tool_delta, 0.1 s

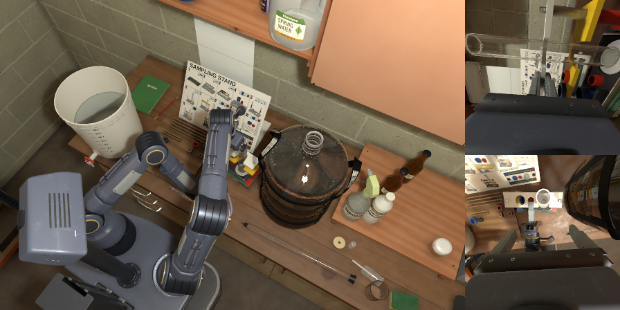R -34 1107 618, 9 98 15, 84 0 -55, 109. L -38 1291 690, 63 0 78, 0 100 0, 8. Base. Camera 1448, -2 89 46, 100 2 0

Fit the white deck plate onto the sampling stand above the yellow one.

R500500500 L500500500500500500511 B500500500
